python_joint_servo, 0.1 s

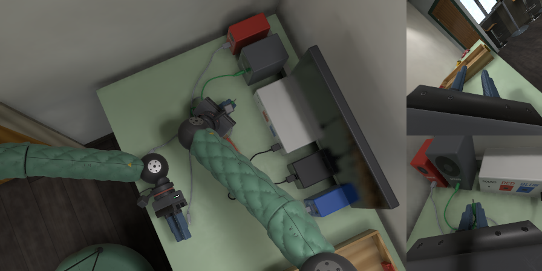R joints 81 29 -120 91 26 -65 -66, 900 -157 898, 69 -23 -68, -32 -95 0, 9. L joints 41 21 -81 89 -41 63 -158, 498 -195 911, -65 -76 -2, -40 36 -84, 34. Torso joints 872. Base. Camera 597 -188 2133, 15 5 -99, 43 -91 2
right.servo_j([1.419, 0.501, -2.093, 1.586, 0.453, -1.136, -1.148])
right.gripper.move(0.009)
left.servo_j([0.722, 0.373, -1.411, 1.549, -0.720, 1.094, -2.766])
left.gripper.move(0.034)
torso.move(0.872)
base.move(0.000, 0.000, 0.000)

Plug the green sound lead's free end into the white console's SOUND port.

right.servo_j([1.381, 0.475, -2.065, 1.521, 0.501, -1.230, -1.080])
right.gripper.move(0.000)
